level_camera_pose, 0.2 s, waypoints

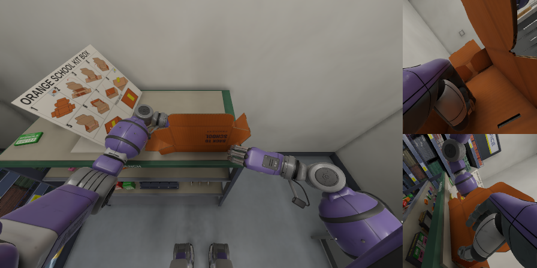R 125 423 221, -41 72 56, -86 -51 2, 40, tips 15 19 124, 21 74 125, 4 74 125, -12 75 122. L -37 486 371, 51 86 2, -86 51 -2, 0, tips 22 -44 81, 17 -51 125, 6 -44 75, -10 -40 66. Base. Head 0 52. Camera 1385, 0 79 62, 100 0 0
R531606305459572556414449502040t500500500i500500500m500500500r500500500 L491621343551586502414551498000t500500500i500500500m500500500r500500500 B500500500 E500500

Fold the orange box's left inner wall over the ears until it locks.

R521606312458574552414449503040t499500500m500499500r499500500 L491623342549587501413549498000t500500501i499496501 E501499
